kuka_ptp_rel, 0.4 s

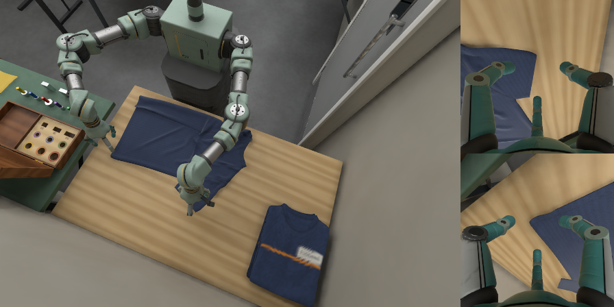R joints 99 35 -100 82 -119 92 77, 627 -225 882, 22 1 -97, -53 84 -12, 80, tips 0 -49 147, 41 24 146, -42 24 147. L joints 96 22 -90 40 -124 97 4, 731 268 918, 27 2 -96, 93 26 27, 82, tips 0 50 147, 43 -24 147, -42 -24 147. Torso joints 256. Base. Camera 777 414 1822, -32 -8 -94, -36 93 4

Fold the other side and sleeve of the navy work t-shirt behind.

R: PTP_REL {A1 -1.26, A2 -4.61, A3 -1.26, A4 -9.87, A5 3.86, A6 1.48, A7 -11.84}
R: GRIP(61.7)
R: SET_thumb({thumb_x 0.0, thumb_y 8.2, thumb_z 0.0})
R: SET_index({index_x -6.0, index_y -3.5, index_z 0.0})
R: SET_middle({middle_x 10.2, middle_y -5.6, middle_z 0.0})
L: PTP_REL {A1 -3.38, A2 0.11, A3 0.91, A4 -0.63, A5 0.04, A6 -4.32, A7 1.35}
L: GRIP(62.5)
L: SET_thumb({thumb_x 0.0, thumb_y -6.0, thumb_z 0.8})
L: SET_index({index_x -1.8, index_y 0.5, index_z 0.8})
L: SET_middle({middle_x 1.4, middle_y 0.4, middle_z 0.8})
